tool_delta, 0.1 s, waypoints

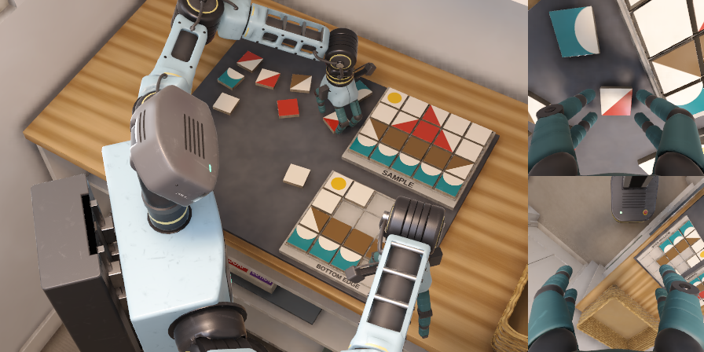R 167 1174 550, 0 100 0, -24 0 97, 112, tips 19 -66 131, 19 66 131, -19 66 131, -19 -66 131. L 113 1472 1142, 0 100 0, 50 0 -87, 53, tips 18 34 130, 19 -35 131, -19 -35 131, -19 35 131. Base. Camera 1509, -3 83 55, 100 4 0

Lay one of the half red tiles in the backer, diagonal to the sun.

R500500500 L499500512499500499501t500499500i500500500m500500500r500500500 B500500500
